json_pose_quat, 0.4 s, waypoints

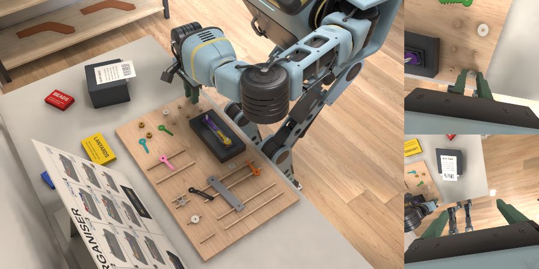R 438 -249 339, 0 0 -100, 0 -100 0, 110. L 399 21 32, 0 0 -100, 1 -100 0, 23. Base. Camera 800 732 860, -33 -54 -78, -84 55 -3
{"right": {"position": [0.438, -0.249, 0.339], "rotation": [0.000, -1.000, 0.000, 0.000], "gripper": 0.110}, "left": {"position": [0.399, 0.021, 0.032], "rotation": [0.000, -1.000, -0.003, -0.002], "gripper": 0.023}, "base": [0.000, 0.000, 0.000]}

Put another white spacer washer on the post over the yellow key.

{"left": {"position": [0.399, 0.021, 0.030], "gripper": 0.013}}
